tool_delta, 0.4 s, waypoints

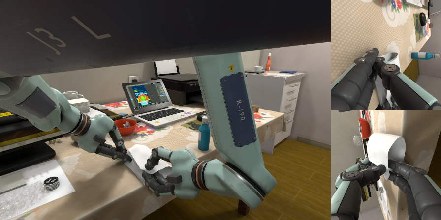R -38 327 495, -65 37 66, 17 92 -35, 0, tips 0 -11 175, 15 8 177, -15 9 177. L -123 314 601, 55 64 54, 61 -75 26, 0, tips 0 -25 175, 15 -27 192, -15 -24 191. Camera 362, 0 29 96, 100 -1 0

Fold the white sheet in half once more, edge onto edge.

R500511505489500489500t500500500i500500500m500500500 L500498501500500500500t500480487i500512498m500516498
